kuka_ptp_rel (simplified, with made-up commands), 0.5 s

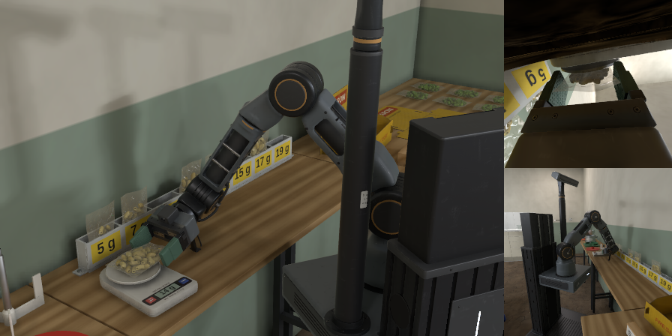R joints -50 36 111 93 64 34, 238 474 50, -51 79 -34, -84 -54 0, 75. Torso joints 386. Base. Camera -973 732 758, 85 -34 -39, -37 -93 0

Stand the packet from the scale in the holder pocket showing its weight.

PTP_REL {A1 -0.81, A2 -2.75, A3 -0.01, A4 -3.99, A5 -4.04, A6 5.01}
GRIP(68.0)
